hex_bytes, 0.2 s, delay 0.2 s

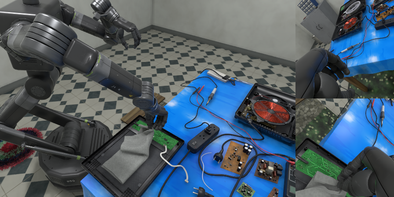R 14 594 552, -12 98 -15, 62 19 76, 0, tips 14 38 126, 20 50 126, 4 51 126, -13 47 122, -28 49 109. L -84 387 888, 16 99 -5, -96 17 24, 28, tips 15 -25 124, 21 -68 125, 4 -68 125, -12 -69 122, -28 -71 109. Camera 667, 0 63 78, 100 0 0

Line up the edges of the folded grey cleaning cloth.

7FC84687B7EB8057FCFF2800800800800800800800800800800800800800800800800800800800800800B47800800800800800800800800800800800800800800800
